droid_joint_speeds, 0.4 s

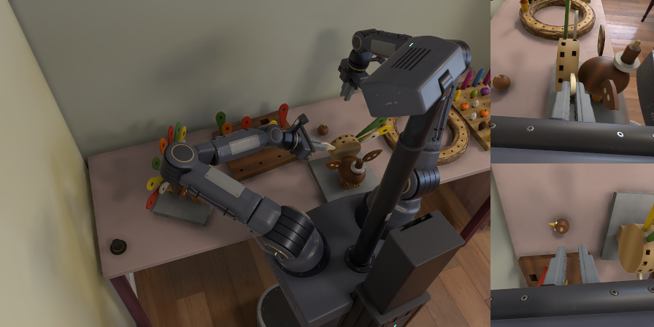R joints -2 24 -7 91 -10 64 -90, 481 -257 212, 1 14 -99, -100 1 -1, 16. L joints 30 63 62 119 -35 22 127, 347 -90 166, -12 -85 -51, -99 15 0, 6. Torso joints 525. Base. Camera -413 538 1318, 55 -25 -79, -42 -91 0

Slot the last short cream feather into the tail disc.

[0.00, 0.00, 0.00, 0.00, 0.00, 0.00, 0.00, 0.86, 0.08, 0.06, 0.01, 0.01, -0.01, 0.01, -0.07, 0.81, 0.000, 0.000, 0.000, 0.000]
